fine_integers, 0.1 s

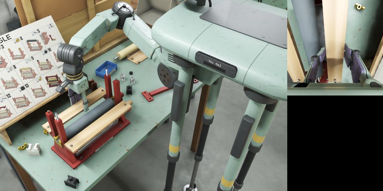R 477 303 136, 0 0 -100, 100 0 0, 54. Base. Camera -256 751 928, 48 -56 -67, -76 -66 0
47726,30259,13559,22194,22185,46,5365,0,0,0

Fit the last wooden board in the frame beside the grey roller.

47730,30266,13530,22182,22166,18,6138,-8,-2,1
